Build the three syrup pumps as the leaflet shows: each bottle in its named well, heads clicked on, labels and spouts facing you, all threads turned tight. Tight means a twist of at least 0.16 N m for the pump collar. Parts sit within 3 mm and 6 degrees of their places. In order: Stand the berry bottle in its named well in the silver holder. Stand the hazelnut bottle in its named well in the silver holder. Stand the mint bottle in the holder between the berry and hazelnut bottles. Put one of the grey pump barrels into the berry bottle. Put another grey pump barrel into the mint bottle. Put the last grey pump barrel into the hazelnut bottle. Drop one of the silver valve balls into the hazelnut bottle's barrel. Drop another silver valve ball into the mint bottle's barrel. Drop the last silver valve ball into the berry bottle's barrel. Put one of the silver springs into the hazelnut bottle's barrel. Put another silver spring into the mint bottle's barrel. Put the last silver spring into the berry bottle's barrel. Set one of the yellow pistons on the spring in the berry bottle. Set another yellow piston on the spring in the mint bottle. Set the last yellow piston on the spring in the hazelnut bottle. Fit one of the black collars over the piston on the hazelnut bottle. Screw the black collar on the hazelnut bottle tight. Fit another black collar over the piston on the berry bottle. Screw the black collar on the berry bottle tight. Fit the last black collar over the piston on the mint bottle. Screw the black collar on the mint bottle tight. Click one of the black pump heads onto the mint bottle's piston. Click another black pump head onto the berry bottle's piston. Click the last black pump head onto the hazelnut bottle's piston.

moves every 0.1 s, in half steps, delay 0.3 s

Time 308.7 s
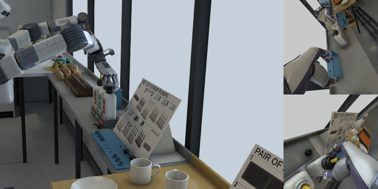C514 R463611723500600500572500431052t515513624i524580625m506580625r490540565l479539558e429542662 L419584835500600500441500581052t515487624i523419626m506419625r490460566l479461559e336555826

R499498498502426499500e504486436
R499498498502416499500l500500501
R500500500500412500500
R500500500500412500500e506508417
R500500500502412499500
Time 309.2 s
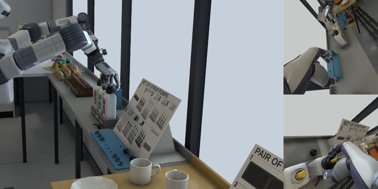C514 R463611723500600500590500457052t515513624i524580625m506580625r490540566l478539559e430541654 L419584835500600500441500581052t515487624i523419626m506419625r490460566l479461559e336555826

R500500500502412499500
R500500500502412499500e502530424
R502500499502412499500
R502500499501410502500
R502500499501412502500
